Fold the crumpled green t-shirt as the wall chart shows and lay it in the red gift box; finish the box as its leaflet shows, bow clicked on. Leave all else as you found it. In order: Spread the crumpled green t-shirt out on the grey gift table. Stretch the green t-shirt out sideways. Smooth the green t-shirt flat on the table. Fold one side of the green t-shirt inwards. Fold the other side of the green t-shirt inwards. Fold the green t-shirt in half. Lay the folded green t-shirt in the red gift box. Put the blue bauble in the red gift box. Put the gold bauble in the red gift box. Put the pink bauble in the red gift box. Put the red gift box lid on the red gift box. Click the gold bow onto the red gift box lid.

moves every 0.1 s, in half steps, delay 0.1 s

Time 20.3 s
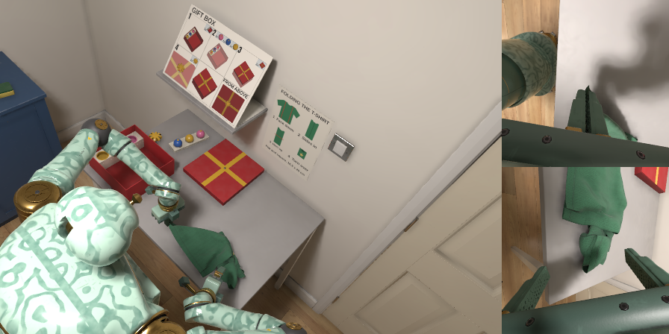C551 R527812364527574561530433568110e570738303 L477816423500600500570500572003e415729450

L490500506
L496500501500498500500
hold
hold
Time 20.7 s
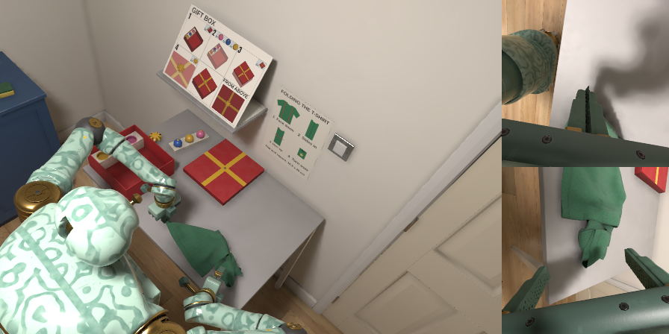C551 R527812364527574561530433568110e569738303 L475816425500600500566500575003e414730450

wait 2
R497500503496502501496
R493500509491504506487e498506505
R489502515489506509500e495510509
R485504517485508510490e494510517
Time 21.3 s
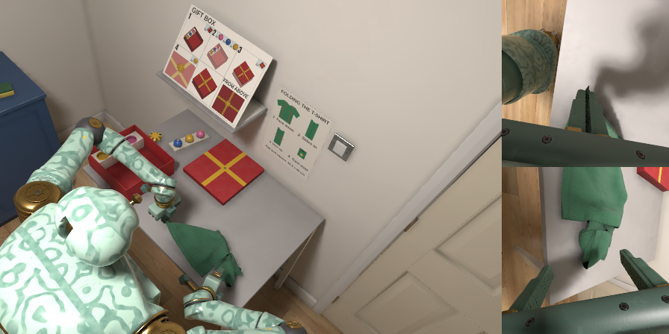C551 R526812366526578557533437570097e569739305 L475816425500600500567500575003e414729450

R482506520482508514500e493502531
R483506522480510515490
R483506522477510513500
R483508522478510515489
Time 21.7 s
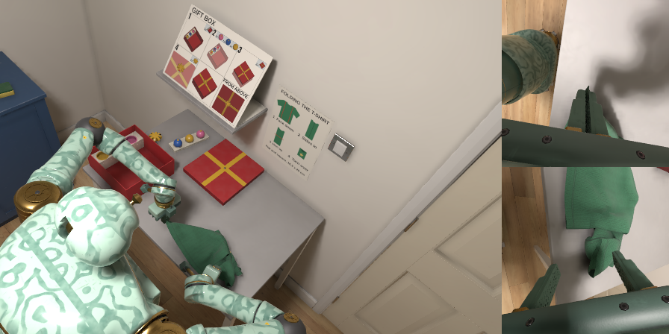C551 R523814370521587544544451575077e567738313 L475816425500600500567500575003e414730450

R483508522480510515500
R484510519480510515490
R484510519478510515500
R485512521478508515496
